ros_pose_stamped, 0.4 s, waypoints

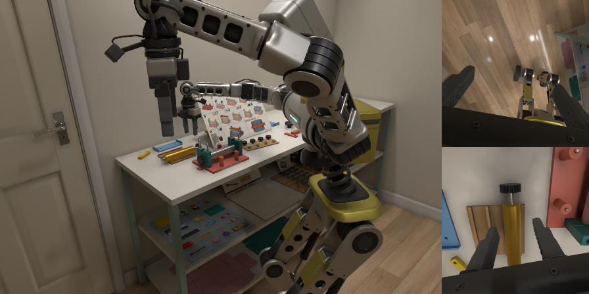R 449 -522 123, -1 0 -100, -72 69 1, 48. L 458 316 442, 0 0 -100, 0 -100 0, 110. Base. Camera 398 914 622, -6 -92 -38, -100 8 -5
right_pose: {position: {x: 0.4490, y: -0.5221, z: 0.1228}, orientation: {x: 0.392, y: -0.920, z: -0.003, w: 0.002}}
right_gripper: {position: 0.0484}
left_pose: {position: {x: 0.4580, y: 0.3163, z: 0.4416}, orientation: {x: -1.000, y: 0.000, z: 0.000, w: 0.000}}
left_gripper: {position: 0.1100}
base: {forward: 0.0000, left: 0.0000, turn_left: 0.000}

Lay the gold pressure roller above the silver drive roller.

right_pose: {position: {x: 0.4677, y: -0.5264, z: 0.1180}, orientation: {x: 0.307, y: -0.952, z: 0.001, w: 0.000}}
left_pose: {position: {x: 0.4581, y: 0.3164, z: 0.4416}, orientation: {x: -1.000, y: 0.000, z: 0.000, w: 0.000}}
base: {forward: 0.0000, left: 0.0001, turn_left: 0.000}
